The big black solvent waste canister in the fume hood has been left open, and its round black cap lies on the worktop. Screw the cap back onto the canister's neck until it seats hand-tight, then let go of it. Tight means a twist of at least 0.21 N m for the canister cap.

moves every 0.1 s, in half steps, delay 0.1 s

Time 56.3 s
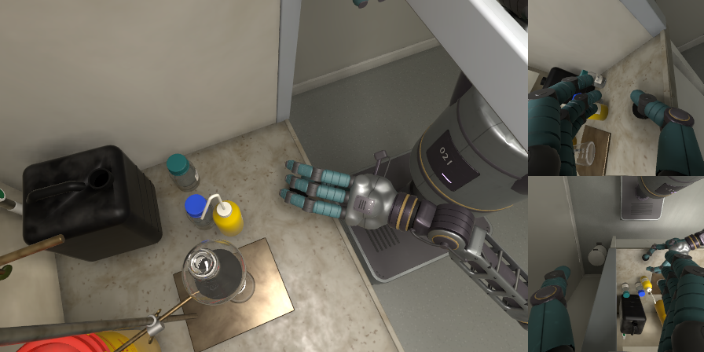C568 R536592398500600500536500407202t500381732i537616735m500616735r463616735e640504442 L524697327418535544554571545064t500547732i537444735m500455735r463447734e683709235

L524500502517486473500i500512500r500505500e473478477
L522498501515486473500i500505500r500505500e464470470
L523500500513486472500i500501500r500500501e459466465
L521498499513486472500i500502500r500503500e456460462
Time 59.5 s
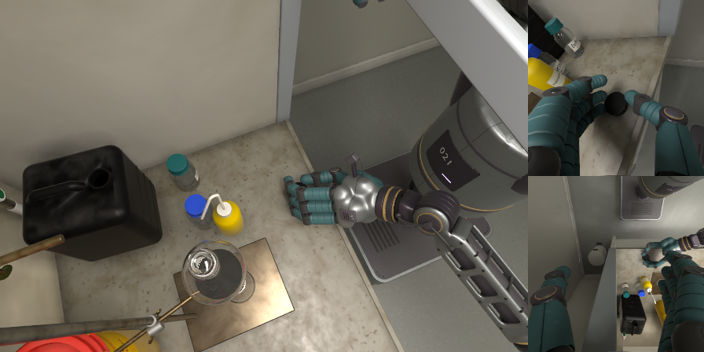C568 R537592399500600500536500407202t500381732i537616735m500616735r463616735e640504442 L524713329426556539563535569038t500534731i537469734m500468734r463463734e663685216

Lr500506499
Lt500496499
L500498500
L500494498
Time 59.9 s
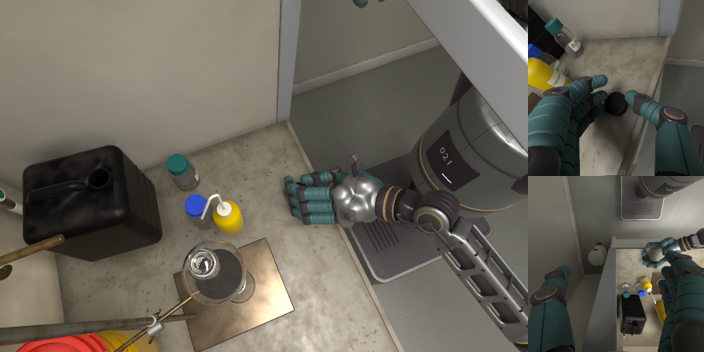C568 R537592399500600500536500407202t500381732i537616735m500616735r463616735e640504442 L524713329426556538563535569037t500534731i537470734m500469734r463463734e663685216

L502486499
L502476500
L503466503
L501466502
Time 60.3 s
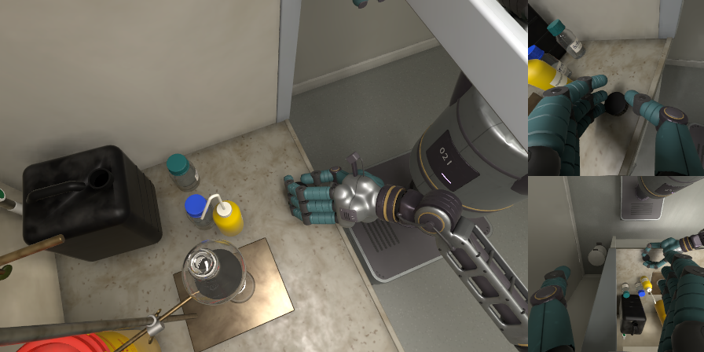C568 R537592399500600500536500407202t500381732i537616735m500616735r463616735e640504442 L524710329427556539563535569037t500534731i537470734m500469734r463463735e661683215

L502476500m500501500r500507499
hold
hold
hold
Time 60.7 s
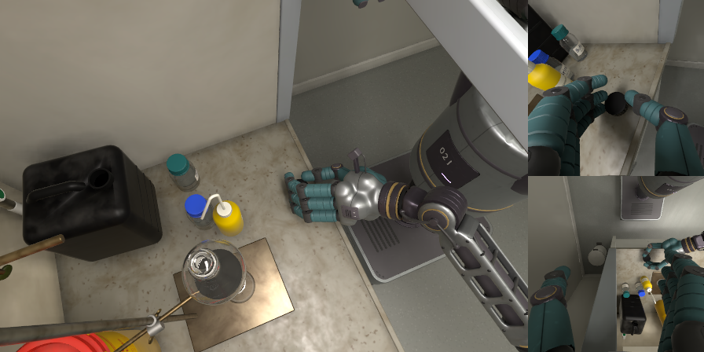C568 R537592399500600500536500407202t500381732i537616735m500616735r463616735e640504442 L524707329427556539563535569036t500534731i537470734m500469734r463464735e660682214

L502466500
L502432500
L498400501500498500500
L493390502500494500500
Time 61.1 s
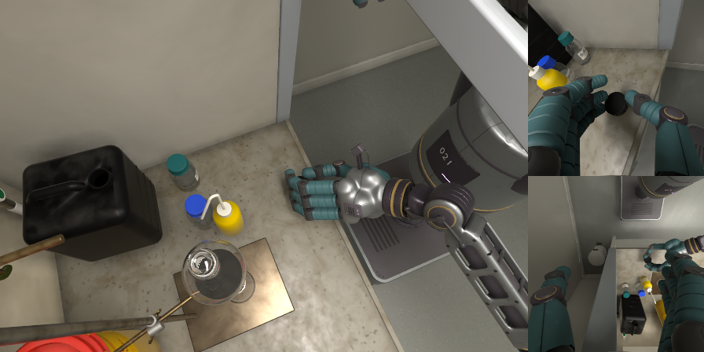C568 R537592399500600500536500407202t500381732i537616735m500616735r463616735e640504442 L524696329426556539563534570036t500534731i537470734m500470734r463464735e655677212

L487382501498490500500
L483382502498488501500
L477380502500484502500
L475382502500482502500
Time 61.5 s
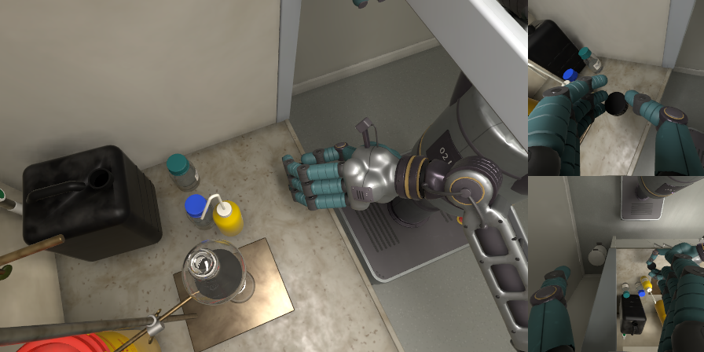C568 R536592399500600500536500407202t500381732i537616735m500616735r463616735e640504442 L520673328424557532557534575036t500534731i537470734m500470734r463464735e638664212

L473382501500482502500
L467384502500480502500
L455388499500478502500e403422533
L443396498499476504500e405424542
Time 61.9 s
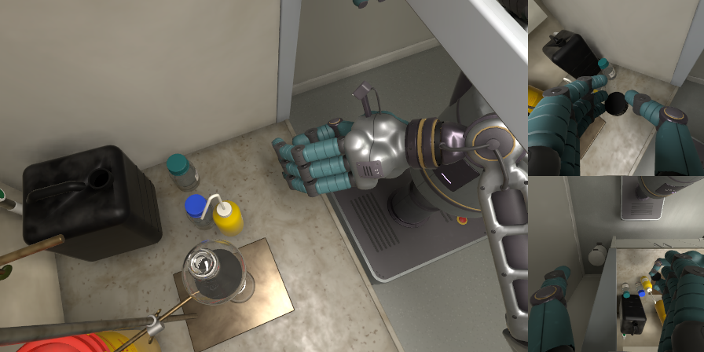C568 R537592399500600500536500407202t500381732i537616735m500616735r463616735e640504442 L513650328421557522547534582036t500534731i537470734m500470734r463464735e619647216

L425412494499474504500e409428549
L412426490499472504500t500496500i500501500r500508498e417434549
L400446489500472502500e425446553
L392462485499474504500e434460556
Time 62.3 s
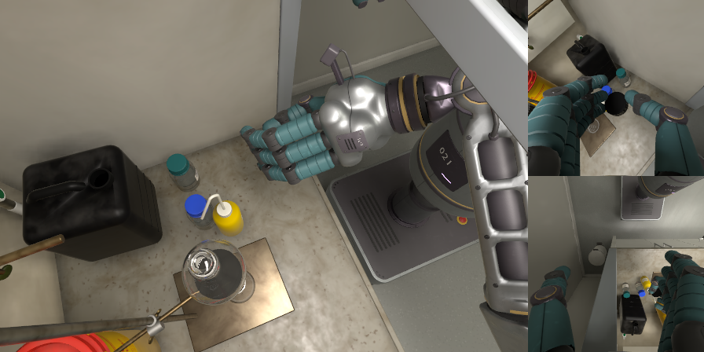C568 R536592399500600500536500407202t500381732i537616735m500616735r463616735e640504442 L495635326418557507531534589037t500535731i537471734m500470734r463464735e601632226

L388482484499476504500e443476554
L389494482499476506500e450486551
L389502482500478506500e454492552
L389504482500478506500t500494499i500501500m500501500r500508498e455496555
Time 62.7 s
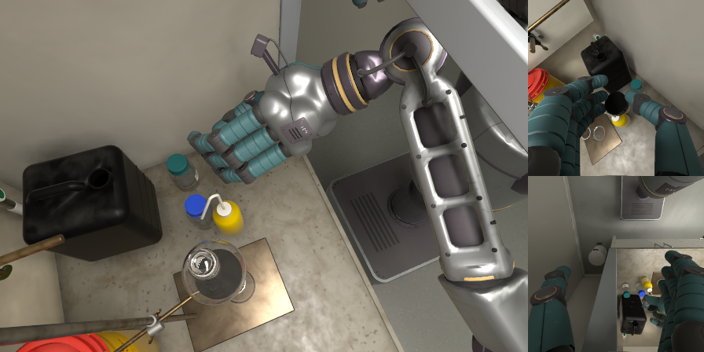C568 R536592399500600500536500407202t500381732i537616735m500616735r463616735e640504442 L472634322418558493517534592037t500535732i537471734m500470734r463464735e590627237

L387506482499480504500e454496561
L389504482499482504500e456490561
L391504481499484506500e464494555
L400502479500488506500e469498550
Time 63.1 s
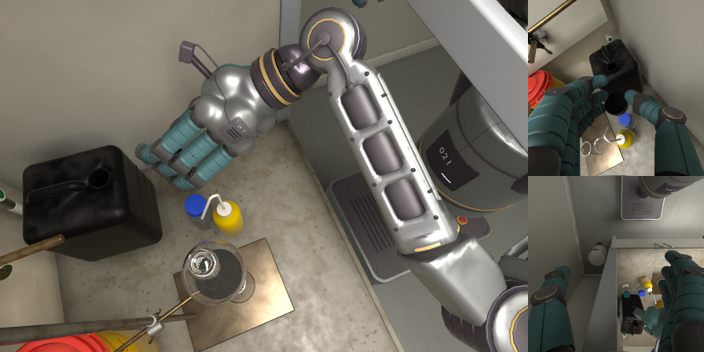C568 R536592399500600500536500407202t500381732i537616735m500616735r463616735e640504442 L448636318421558482504535594035t500534732i537472734m500470734r463464735e580624250

L419498480500494506500e479498536
L440498483e489500520
L470496488e496508507
L493496494
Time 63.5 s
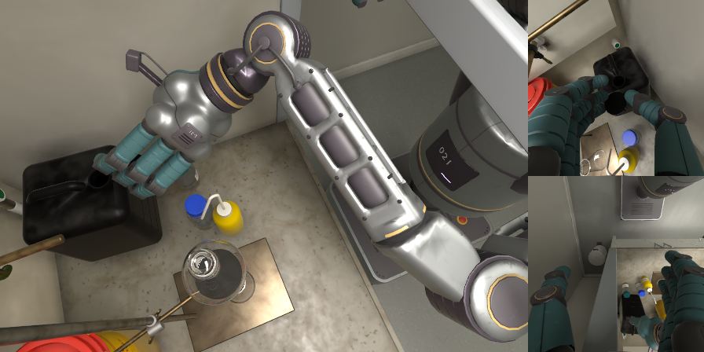C568 R536592399500600500536500407202t500381732i537616735m500616735r463616735e641504442 L434636315421558480501535594035t500534732i537472734m500471734r463464735e576622257

L503498497
L503496497499500504500t500497499i500499500
L498498500t500499500i500498501m500499501r500506499
L479498501
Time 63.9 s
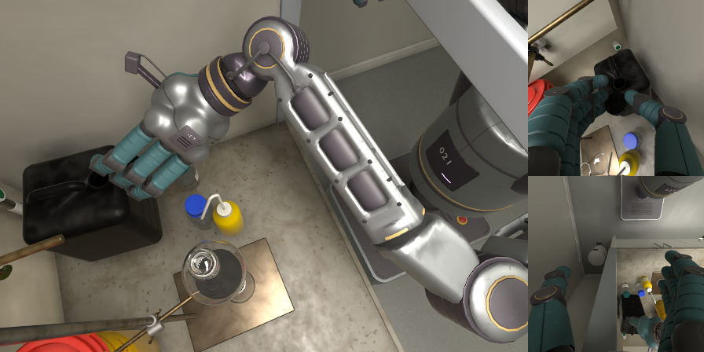C568 R536592399500600500536500407202t500381732i537616735m500616735r463616735e640504442 L434636314420556480501535594036t500535732i537471734m500470734r463464735e577623256

L457498499t500498499
L443500498t500497499
L439500497t500496498i500501499r500506498e482468532
L441502498t500495498m500501499e485468533
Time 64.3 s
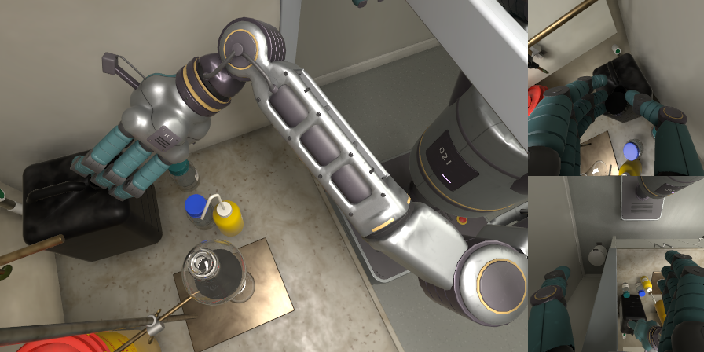C568 R536592399500600500536500407202t500381732i537616735m500616735r463616735e640504442 L423637314420557479501535594038t500536732i537470734m500469734r463465735e573619263

L447502497t500494498r500507498e485484533
L468514498i500501500e488510522
L486520497t500493498m500501500r500508498
L499514498
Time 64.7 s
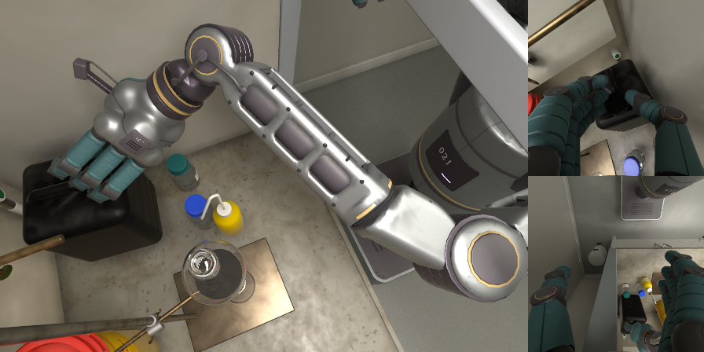C568 R536592399500600500536500407202t500381732i537616735m500616735r463616735e641504442 L414640314420557479500535594036t500535732i537472734m500471734r463465735e571617268

L502510499t500495499r500507498
L503508503t500497499i500499500m500499500r500506498
L503506505t500498500r500506499
L508504502
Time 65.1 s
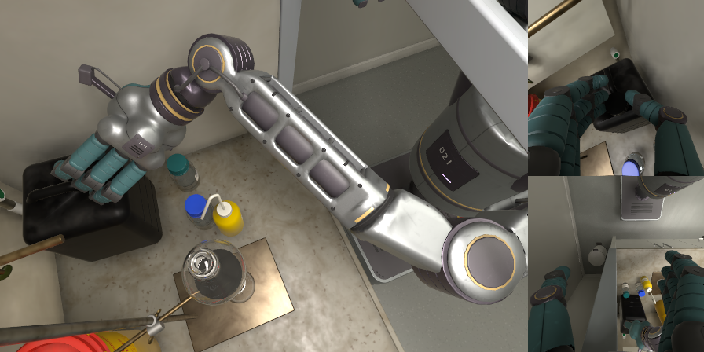C568 R536592399500600500536500407202t500381732i537616735m500616735r463616735e641504442 L414643315420556479500535594036t500535732i537471734m500470734r463464735e571619267

L511502497
L507504489t500496499
L500504484t500495498r500506498
L494504490t500494498m500501500
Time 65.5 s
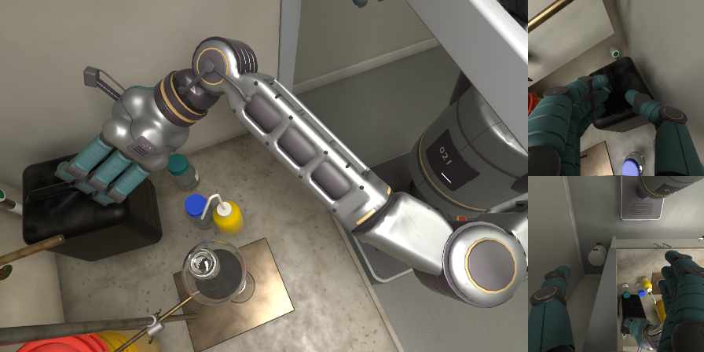C568 R536592399500600500536500407202t500381732i537616735m500616735r463616735e640504442 L415644313420556479500535594037t500536732i537471734m500470734r463465735e572620266

L492500500t500497499m500499500
L498498508
L504498509
L507500504t500497499
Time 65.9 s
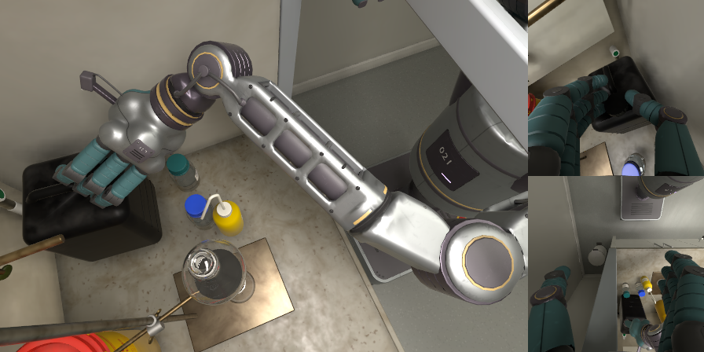C568 R536592399500600500536500407202t500381732i537616735m500616735r463616735e640504442 L414645314420556479500535594037t500535732i537471734m500469734r463464735e571620267

L508500500t500496499m500501500r500508498
hold
L506496500t500496499i500501500r500509498
Lt500495499m500501500
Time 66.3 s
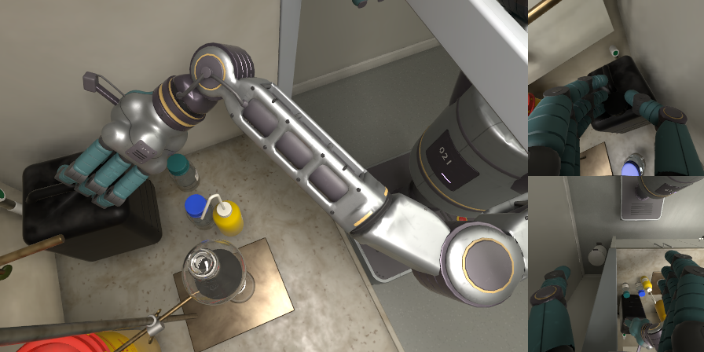C568 R536592399500600500536500407202t500381732i537616735m500616735r463616735e640504442 L414646314419556480500535594036t500534732i537471734m500470734r463463735e572620266

Lm500501500r500510498
L504496501t500496499r500507498
Lt500499500r500503499
Lt500501500i500499500m500499500r500499500
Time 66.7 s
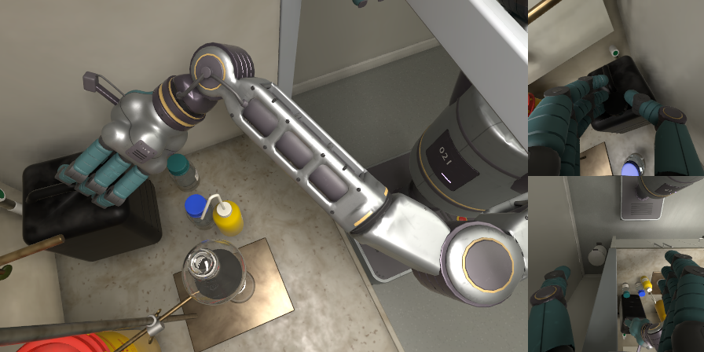C568 R536592399500600500536500407202t500381732i537616735m500616735r463616735e641504442 L414646314419556480500535594034t500534732i537472734m500471734r463463735e571620266

Lt500502500i500498500m500498500r500499500
L504496499t500503500i500497500m500497500r500499500
Lt500503500i500496500m500496500r500498500
Lt500506500i500492500m500493500r500495499
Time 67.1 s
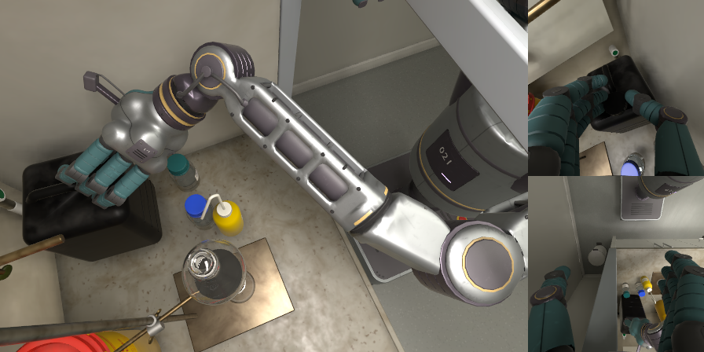C568 R536592399500600500536500407202t500381732i537616735m500616735r463616735e640504442 L414646314420556480500535594040t500536732i537469734m500468734r463460736e571620266

Lt500508500i500490501m500491501r500493499
Lm500492501r500496499
Li500495501r500501500
hold
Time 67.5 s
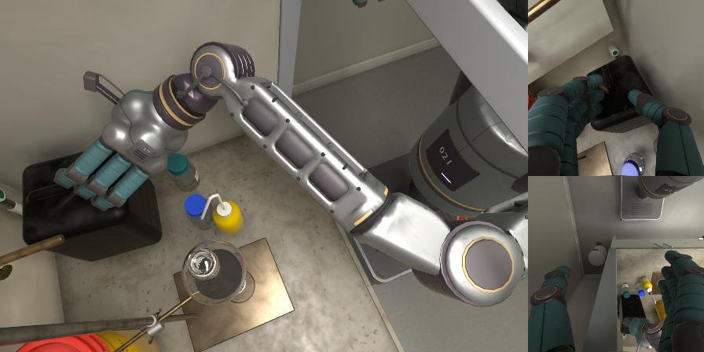C568 R536592399500600500536500407202t500381732i537616735m500616735r463616735e640504442 L414646314420556480500535594055t500543732i537460735m500459735r463455735e571620266

L502492499494500499500t500502500
L500490498490500498500i500499500
L500494500492500498500
L502504499
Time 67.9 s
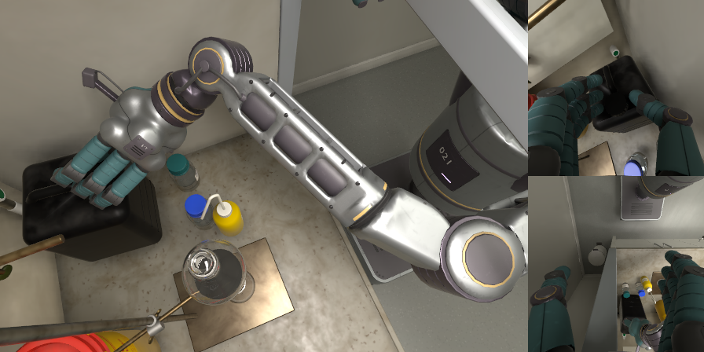C568 R536592399500600500536500407202t500381732i537616735m500616735r463616735e640504442 L414645314420556477501539592057t500545732i537459735m500459735r463458735e571618268

L504506499
L505506497
L503506497
L503506497499500498500
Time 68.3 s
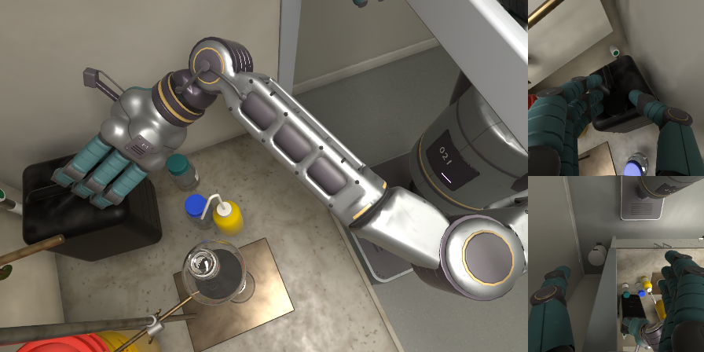C568 R537592399500600500536500407202t500381732i537616735m500616735r463616735e640504442 L414645314420555477501539592056t500543731i537458735m500459735r463458735e571619268

L503506497t500502501e495510511
hold
hold
hold
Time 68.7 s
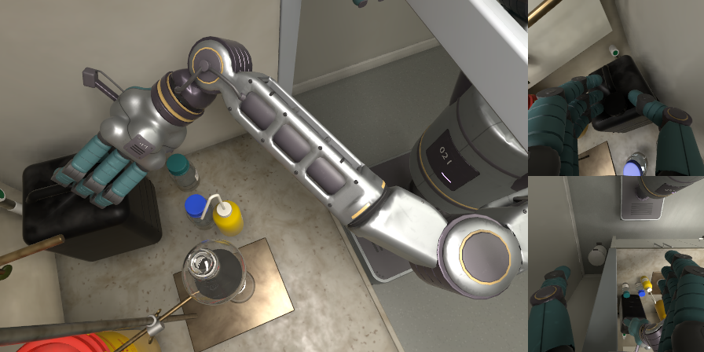C568 R536592399500600500536500407202t500381732i537616735m500616735r463616735e640504442 L414645314420556478501539592055t500542731i537458735m500459735r463458735e571620268

L507496481500500500500t500504502
L512486470
L521486472500500500500t500504501
L530488489
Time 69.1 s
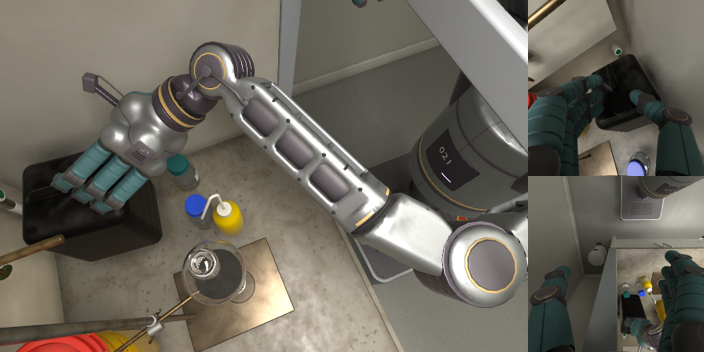C568 R536592399500600500536500407202t500381732i537616735m500616735r463616735e640504442 L416644311420556478501538593062t500549733i537458735m500459735r463458735e572619264

L535494492t500498499
L534494486t500496499
L530496479t500495499
L527496474e512512478
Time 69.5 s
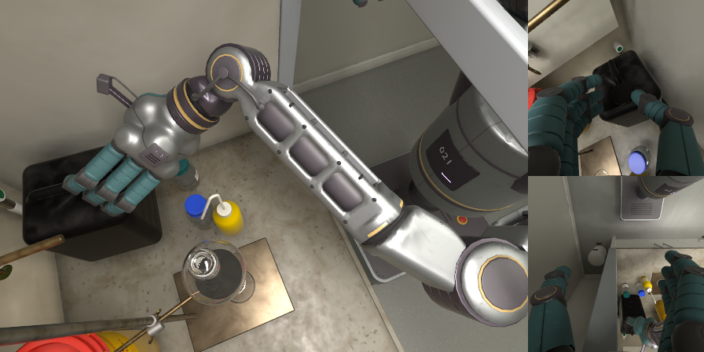C568 R537592399500600500536500407202t500381732i537616735m500616735r463616735e640504442 L422644310420555478501538592062t500549733i537458735m500459735r463458735e575620259

Re490502500 L522496468t500494499e512510478
L518496468t500493498
L521492481t500492498
L518484501t500492498
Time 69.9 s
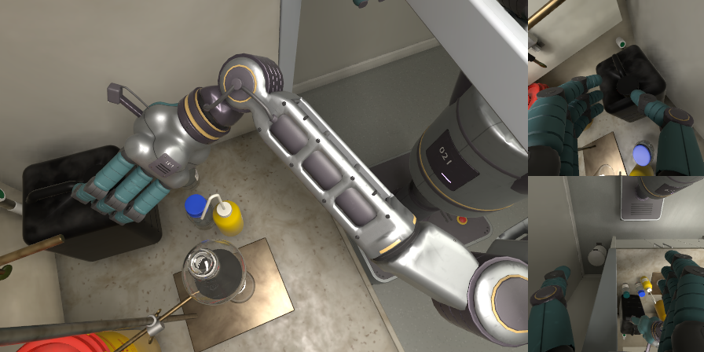C568 R537592399500600500536500407202t500381732i537616735m500616735r463616735e640504442 L426644305420556478501538592059t500546732i537458735m500459735r463458735e578621253

L498484534
L467486556t500499500e465492567
L441494547t500502501
L431504522t500503501
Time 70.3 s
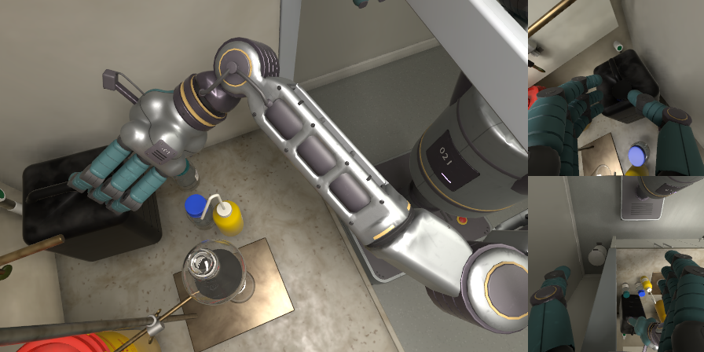C568 R536592399500600500536500407202t500381732i537616735m500616735r463616735e640504442 L421642313421556478501538592055t500542731i537458735m500459735r463458735e573618263

L457508489
L494506476
L523498475
L533496485
